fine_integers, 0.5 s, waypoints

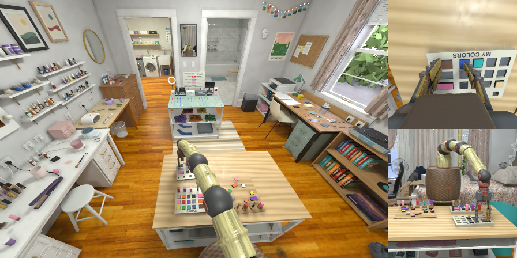R 851 70 47, -1 0 -100, -12 -99 0, 62. Base. Camera 68 173 1091, 76 -20 -62, -25 -97 0
85123,7049,4676,31312,-1947,-114,6198,0,0,0

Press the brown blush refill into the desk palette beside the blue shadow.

84878,6668,2841,31319,-1946,-106,6201,-17,-7,3
